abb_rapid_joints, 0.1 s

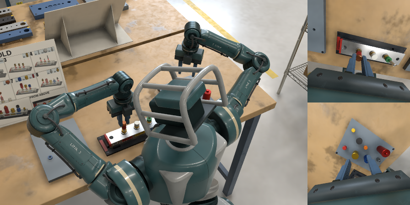R joints 125 74 -94 115 -67 113 -78, 341 -341 146, 0 0 -100, -83 -55 0, 48. L joints 123 20 -94 114 121 -84 80, 312 17 104, 1 0 -100, -19 -98 0, 17. Torso joints 255. Base. Camera -429 535 1138, 52 -47 -72, -64 -76 3
T_ROB_R: MoveAbsJ [125.4,74.3,-93.6,115.1,-67.3,113.0,-78.5], vmax, fine, tool0;
T_ROB_R: g_MoveTo 47.9;
T_ROB_L: MoveAbsJ [123.0,20.2,-94.5,114.3,120.9,-84.2,80.1], vmax, fine, tool0;
T_ROB_L: g_MoveTo 17.5;
Set_torso [255.3];
Set_base [0.0,0.0,0.0];

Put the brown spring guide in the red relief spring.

T_ROB_L: MoveAbsJ [122.7,20.4,-94.4,114.1,121.1,-84.3,79.8], vmax, fine, tool0;
T_ROB_L: g_MoveTo 32.5;
Set_base [-0.1,0.0,0.0];
